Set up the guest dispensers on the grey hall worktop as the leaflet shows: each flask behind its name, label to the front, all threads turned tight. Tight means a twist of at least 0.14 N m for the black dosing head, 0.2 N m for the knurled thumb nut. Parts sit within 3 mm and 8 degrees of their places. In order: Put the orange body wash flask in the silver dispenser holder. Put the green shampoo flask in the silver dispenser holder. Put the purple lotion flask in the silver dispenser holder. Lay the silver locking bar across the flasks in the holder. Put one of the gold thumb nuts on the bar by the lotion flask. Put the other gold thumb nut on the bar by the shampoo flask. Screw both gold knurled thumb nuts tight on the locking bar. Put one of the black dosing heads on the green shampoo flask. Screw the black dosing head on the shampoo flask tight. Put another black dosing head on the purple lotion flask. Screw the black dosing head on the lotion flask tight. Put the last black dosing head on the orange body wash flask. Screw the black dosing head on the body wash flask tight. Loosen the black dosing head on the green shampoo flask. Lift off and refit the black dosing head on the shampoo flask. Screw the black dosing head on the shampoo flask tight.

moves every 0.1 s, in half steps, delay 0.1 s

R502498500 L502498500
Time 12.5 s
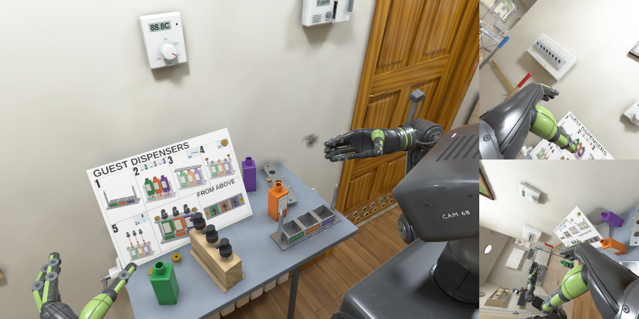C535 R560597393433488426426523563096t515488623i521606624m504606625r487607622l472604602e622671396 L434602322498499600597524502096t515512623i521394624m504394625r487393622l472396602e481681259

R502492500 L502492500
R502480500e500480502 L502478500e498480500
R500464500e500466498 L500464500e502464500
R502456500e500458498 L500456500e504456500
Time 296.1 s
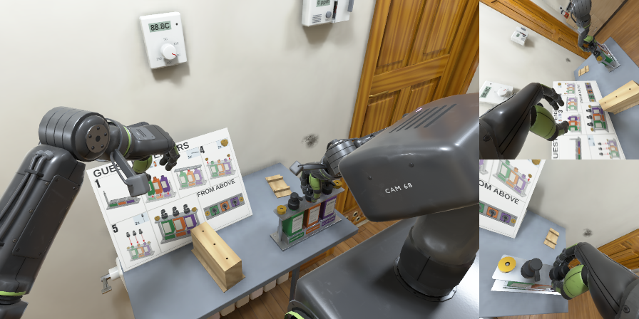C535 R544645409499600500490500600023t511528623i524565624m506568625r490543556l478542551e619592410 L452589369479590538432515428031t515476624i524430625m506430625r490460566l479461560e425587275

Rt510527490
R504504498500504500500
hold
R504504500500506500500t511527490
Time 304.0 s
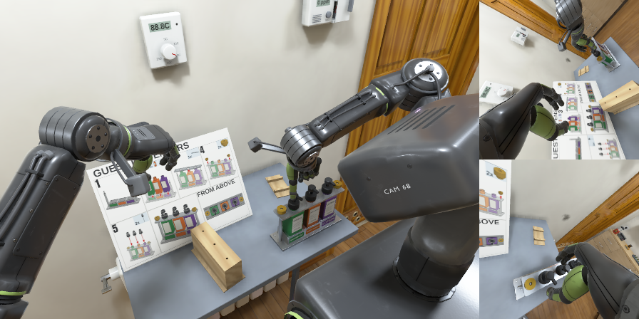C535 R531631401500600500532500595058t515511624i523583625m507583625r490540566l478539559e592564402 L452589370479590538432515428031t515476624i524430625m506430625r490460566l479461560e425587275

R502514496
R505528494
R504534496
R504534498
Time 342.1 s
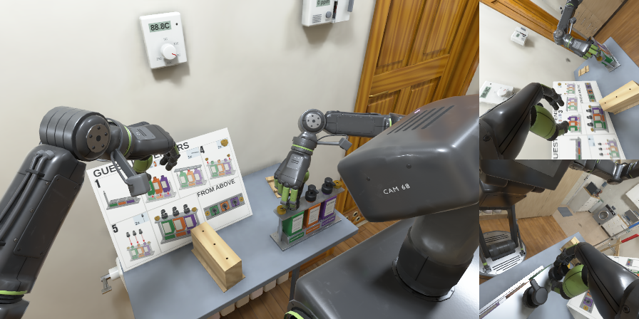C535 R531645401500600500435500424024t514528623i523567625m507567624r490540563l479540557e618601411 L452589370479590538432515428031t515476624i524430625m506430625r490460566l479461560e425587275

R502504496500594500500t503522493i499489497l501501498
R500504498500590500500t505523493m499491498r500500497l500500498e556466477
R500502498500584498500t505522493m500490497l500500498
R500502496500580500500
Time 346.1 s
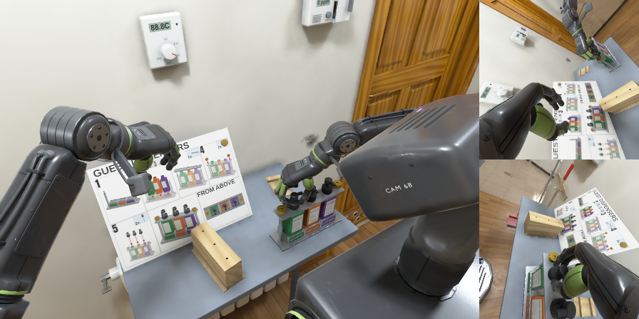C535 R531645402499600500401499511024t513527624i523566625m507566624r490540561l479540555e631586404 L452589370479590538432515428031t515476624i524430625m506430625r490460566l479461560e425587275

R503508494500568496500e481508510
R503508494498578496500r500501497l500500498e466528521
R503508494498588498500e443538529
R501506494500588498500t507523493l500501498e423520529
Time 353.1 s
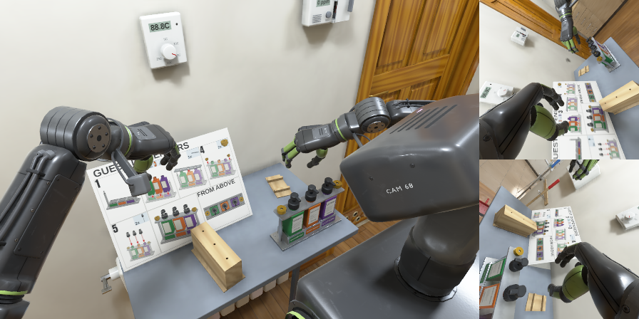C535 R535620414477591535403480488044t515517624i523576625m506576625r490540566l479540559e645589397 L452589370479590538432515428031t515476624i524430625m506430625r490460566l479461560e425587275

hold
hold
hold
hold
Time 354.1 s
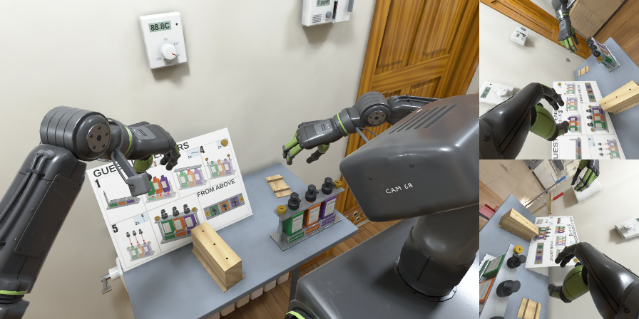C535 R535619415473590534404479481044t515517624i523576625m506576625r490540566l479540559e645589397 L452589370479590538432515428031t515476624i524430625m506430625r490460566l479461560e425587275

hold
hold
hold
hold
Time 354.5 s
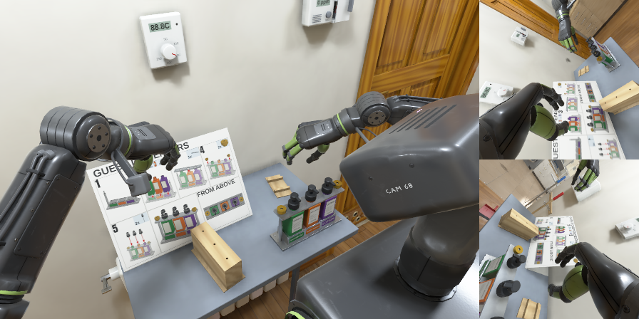C535 R535619415473590534404479481044t515517624i523576625m506576625r490540566l479540559e645589397 L452589370479590538432515428031t515476624i524430625m506430625r490460566l479461560e425587275

hold
hold
hold
hold
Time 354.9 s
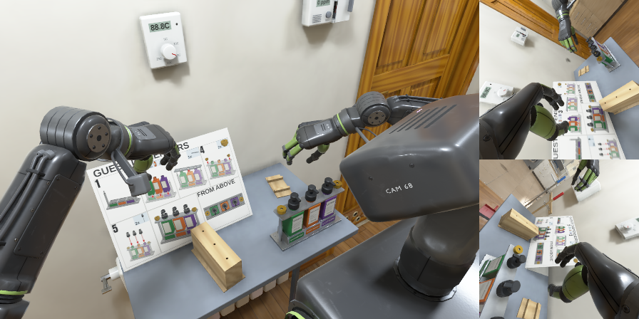C535 R535619415473590534404479481044t515517624i523576625m506576625r490540566l479540559e645589397 L452589370479590538432515428031t515476624i524430625m506430625r490460566l479461560e425587275

done
